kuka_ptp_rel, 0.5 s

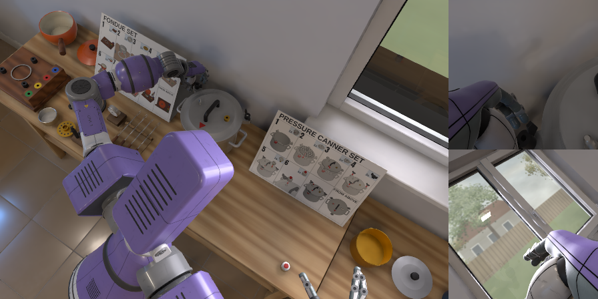R joints 30 35 57 139 -92 74 -111, 358 -301 512, 51 86 -7, 84 -47 27, 96, tips 15 -12 123, 21 106 124, 4 106 125, -13 107 122. L joints 49 83 -34 93 70 -50 23, 492 503 190, 2 0 -100, -98 -19 -1, 50, tips 15 -15 124, 23 -79 125, 7 -79 125, -10 -40 66. Torso joints 474. Base. Camera 73 -234 1335, 28 35 -90, 84 -55 5

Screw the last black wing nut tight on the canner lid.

R: PTP_REL {A1 0.02, A2 0.01, A3 -0.13, A4 -0.04, A5 -0.09, A6 -0.05, A7 -0.01}
L: PTP_REL {A1 16.19, A2 -15.58, A3 3.79, A4 -29.09, A5 22.83, A6 -21.53, A7 -67.61}
